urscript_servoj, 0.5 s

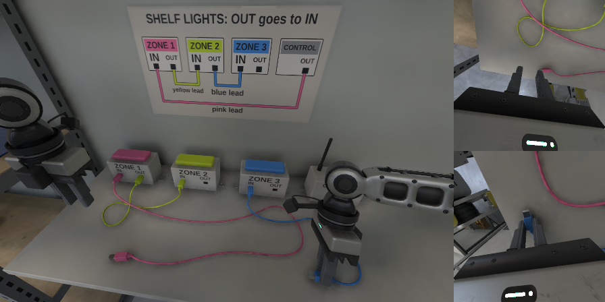R joints 74 60 -94 119 98 -86 -19, 277 -214 18, -41 10 -91, 88 -21 -42, 15. L joints 114 65 -111 113 99 -87 35, 397 291 144, 0 0 -100, -19 -98 0, 28. Torso joints 363. Base. Head -3 36. Camera 127 -5 452, 81 -4 -59, -5 -100 0
servoj([1.2890, 1.0530, -1.6345, 2.0792, 1.7147, -1.5047, -0.3339]) # right
rq_move(220) # right
servoj([1.9814, 1.1359, -1.9414, 1.9744, 1.7325, -1.5106, 0.6097]) # left
rq_move(190) # left
set_torso([0.363])
set_base([0.000, 0.000, 0.0000])
set_head([-0.0539, 0.6292])

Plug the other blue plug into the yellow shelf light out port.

servoj([1.3181, 1.0837, -1.6040, 2.1258, 1.7382, -1.5073, -0.2308]) # right
rq_move(255) # right
servoj([1.9823, 1.1366, -1.9412, 1.9745, 1.7329, -1.5112, 0.6093]) # left
